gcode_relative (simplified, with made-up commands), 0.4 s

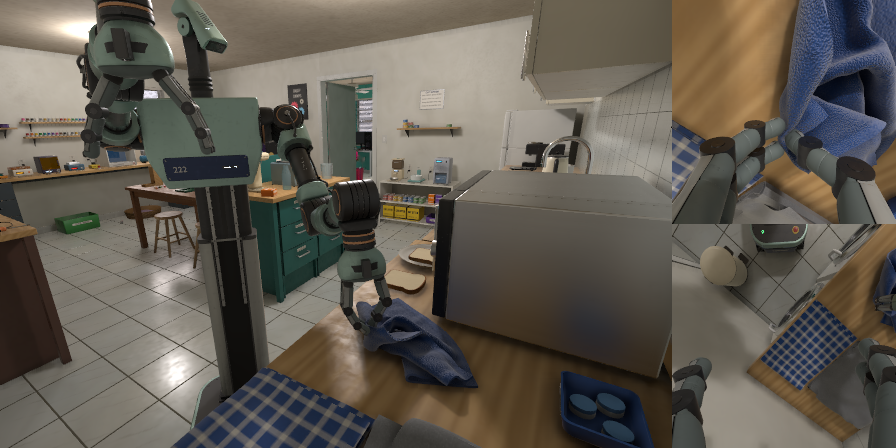R 623 13 1330, 0 0 -100, 0 100 0, 126, tips 0 -75 146, 12 74 147, -12 74 147. L 617 327 990, 15 5 -99, 2 100 5, 0, tips 0 10 147, 12 -7 148, -12 -6 147. Camera 1132 167 1347, -94 19 -29, 21 98 -3

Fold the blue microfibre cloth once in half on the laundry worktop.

T2 G91 G1 X7.1 Y-17.3 Z-1.1 A-0.8 B2.6 C-16.7 S0.3
